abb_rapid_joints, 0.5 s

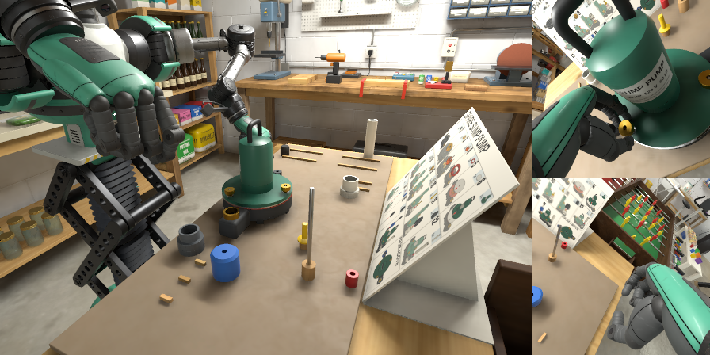R joints 86 73 -63 100 78 -75 22, 535 -359 1124, 0 1 -100, 100 7 0, 14, tips 18 26 107, 17 68 108, 7 43 74, -10 41 66, -22 39 60. L joints 102 49 -116 127 44 -68 92, 436 115 915, -3 1 -100, -100 0 3, 20, tips 15 -27 124, 26 -63 126, 6 -61 126, -10 -43 56, -22 -42 51. Torso joints 290. Base. Camera 793 -582 1254, -38 82 -43, 91 41 -3
T_ROB_R: MoveAbsJ [86.2,73.3,-62.6,99.9,77.8,-75.0,21.7], vmax, fine, tool0;
T_ROB_R: g_MoveTo 14.0;
T_ROB_R: Set_thumb [17.6,26.4,106.6];
T_ROB_R: Set_index [17.5,67.7,107.9];
T_ROB_R: Set_middle [6.5,43.3,74.5];
T_ROB_R: Set_ring [-10.0,40.6,66.0];
T_ROB_R: Set_little [-21.7,38.7,59.7];
T_ROB_L: MoveAbsJ [101.8,49.0,-116.1,126.6,43.6,-67.7,91.8], vmax, fine, tool0;
T_ROB_L: g_MoveTo 20.3;
T_ROB_L: Set_thumb [14.9,-27.0,124.4];
T_ROB_L: Set_index [25.9,-63.4,126.0];
T_ROB_L: Set_middle [5.9,-61.3,125.8];
T_ROB_L: Set_ring [-10.0,-43.3,55.7];
T_ROB_L: Set_little [-21.9,-42.1,50.7];
Set_torso [290.4];
Set_base [0.0,0.0,0.0];

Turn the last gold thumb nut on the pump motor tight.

T_ROB_R: MoveAbsJ [86.2,73.3,-62.6,100.0,77.8,-75.1,21.7], vmax, fine, tool0;
T_ROB_R: g_MoveTo 14.3;
T_ROB_R: Set_thumb [17.6,26.5,106.6];
T_ROB_R: Set_index [17.6,67.5,107.9];
T_ROB_R: Set_middle [6.5,43.3,73.7];
T_ROB_R: Set_ring [-10.0,40.4,65.5];
T_ROB_R: Set_little [-21.5,38.6,59.7];
T_ROB_L: MoveAbsJ [101.6,49.9,-116.2,127.4,42.2,-67.2,92.5], vmax, fine, tool0;
T_ROB_L: g_MoveTo 26.8;
T_ROB_L: Set_thumb [15.1,-26.2,123.9];
T_ROB_L: Set_index [23.6,-67.1,125.2];
T_ROB_L: Set_middle [5.9,-67.6,124.9];
T_ROB_L: Set_ring [-9.8,-39.9,65.1];
T_ROB_L: Set_little [-20.9,-38.8,58.5];
